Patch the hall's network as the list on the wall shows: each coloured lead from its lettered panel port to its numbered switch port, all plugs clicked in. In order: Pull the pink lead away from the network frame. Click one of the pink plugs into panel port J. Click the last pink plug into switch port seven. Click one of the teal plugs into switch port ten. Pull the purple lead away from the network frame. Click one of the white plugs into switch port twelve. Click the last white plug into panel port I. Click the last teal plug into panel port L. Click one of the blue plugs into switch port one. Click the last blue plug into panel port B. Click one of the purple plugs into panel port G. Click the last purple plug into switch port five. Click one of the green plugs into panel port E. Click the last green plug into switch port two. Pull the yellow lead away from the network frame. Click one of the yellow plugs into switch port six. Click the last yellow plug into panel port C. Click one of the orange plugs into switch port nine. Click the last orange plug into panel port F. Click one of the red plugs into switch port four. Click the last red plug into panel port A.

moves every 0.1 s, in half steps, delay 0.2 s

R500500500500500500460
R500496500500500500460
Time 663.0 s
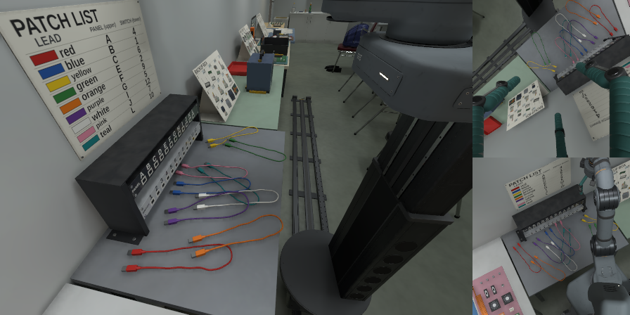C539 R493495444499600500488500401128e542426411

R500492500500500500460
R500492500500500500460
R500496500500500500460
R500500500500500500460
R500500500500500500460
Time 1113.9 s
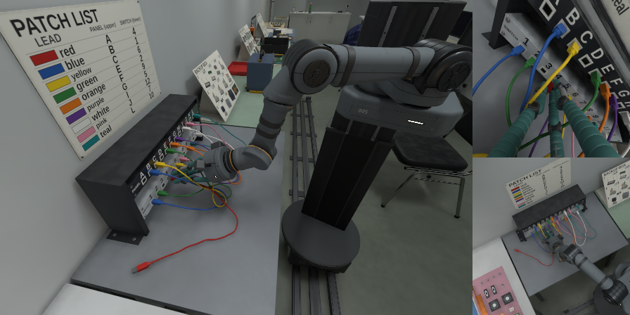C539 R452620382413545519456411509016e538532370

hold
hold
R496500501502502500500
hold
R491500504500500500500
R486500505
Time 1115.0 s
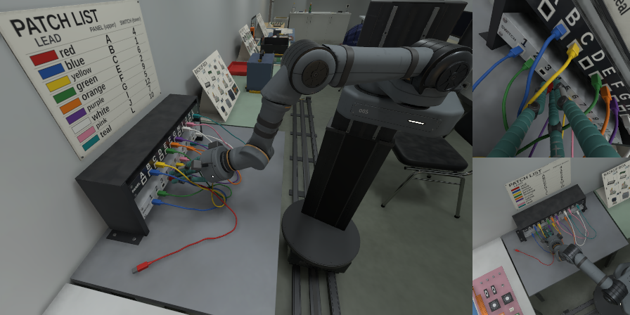C539 R451620382413546520455411509016e537532371

R476498506
R473498508
R471498507
R478498507
R476498506
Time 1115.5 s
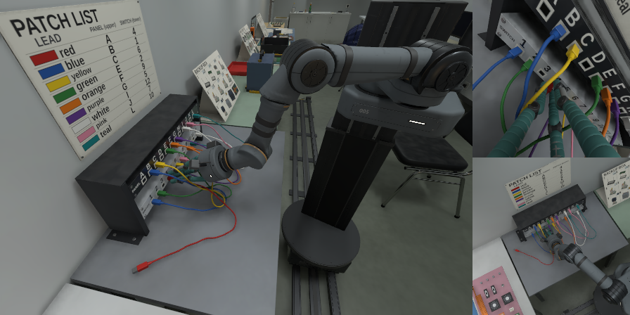C539 R449620383414547520454412509016e536532371

R473498508
R471498507
R469498509
R469498509
R467498508
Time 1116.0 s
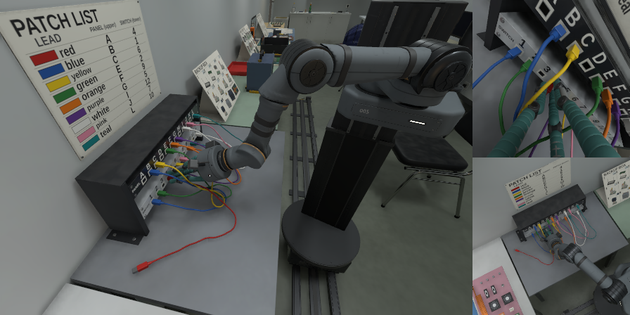C539 R449620383414547520454412509016e536532371

R465498510
R465498510
R494506500500500498500
hold
R494506500500500500500
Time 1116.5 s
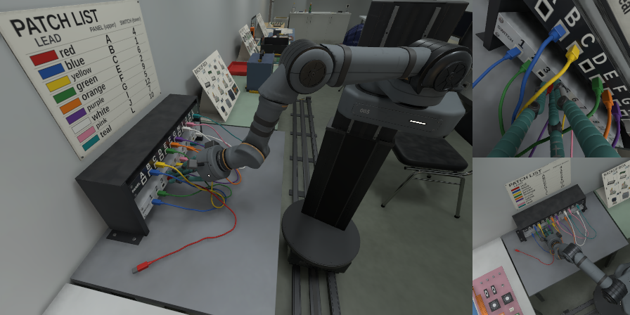C539 R448620383414547520454412509016e536532371

hold
hold
hold
hold
hold
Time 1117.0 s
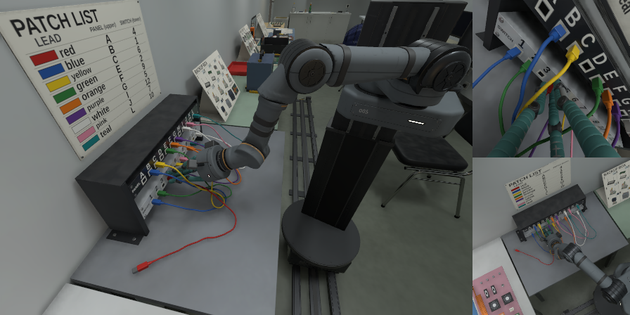C539 R448620383414547520453412509016e536532371

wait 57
R498502500
hold
hold
hold
R500500500
hold
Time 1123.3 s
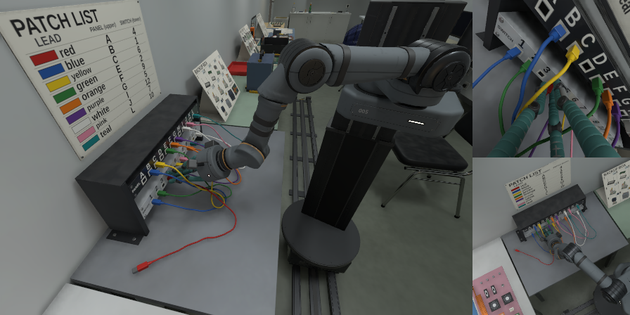C539 R448620383414548520453412509016e536532371

hold
hold
R500500500500500500510
R500500500500500500507
hold
hold
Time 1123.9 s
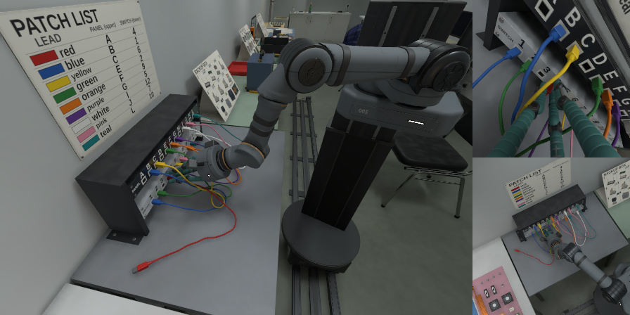C539 R449620383414548520453412509021e536531371

R502498499500500500503
R520490495
R542480490
R562468485
R572460483
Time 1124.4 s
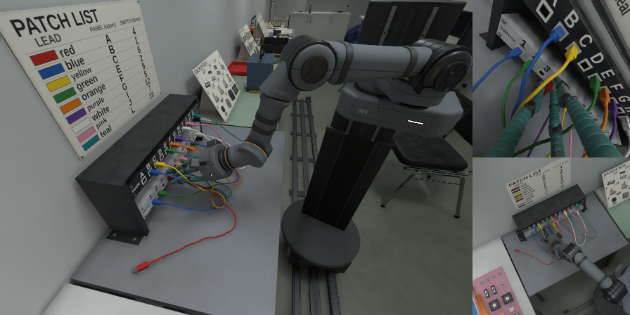C539 R451619382414548519453412509026e537530371

R575458482
R575458482
R575458482
R574458484
R570462485
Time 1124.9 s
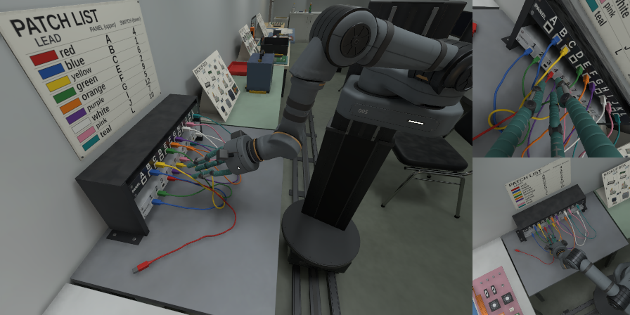C539 R473607377414548519453412509026e553515366

R559468486
R533482494
R508494500
hold
hold
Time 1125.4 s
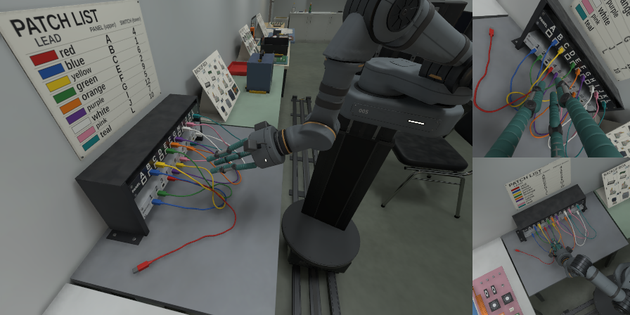C539 R485600374414548519453412509026e561507363

R498504485500492500504
R496510468500482500500
R490514456498472500500
R488516448498466500500
R489516444498462501500
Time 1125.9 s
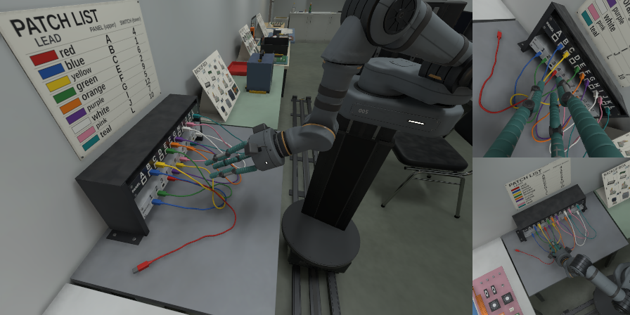C539 R484602368413548509452412504030e560509365

R492516442498460501500
R492518440498460500500
R490516442498462500500
R490516442498462500500
R489516444498462501500
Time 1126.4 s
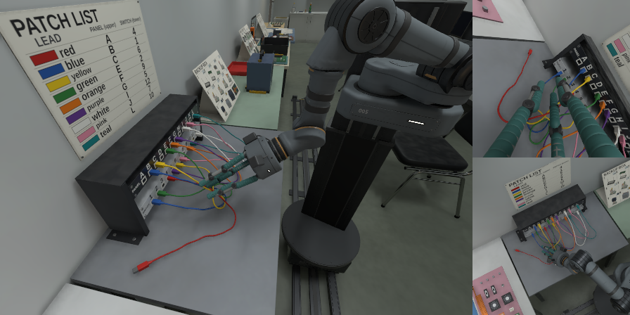C539 R481606353415547479454412488030e555513370

R492514449498464501500
R492514457500470500500
R480518464500480500500
R463524466
R444536461498496500500
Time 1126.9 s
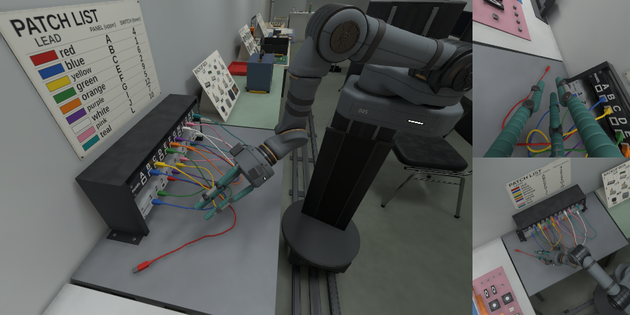C539 R478611340423547456460412477030e548519374

R429544455
R421548453
R421548453
R430542460
R442536467
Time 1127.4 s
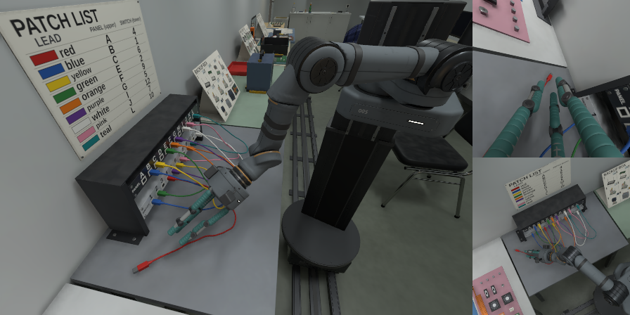C539 R459622328424547454460411477030e538534366

R466520481
hold
hold
hold
R481510495502500500500
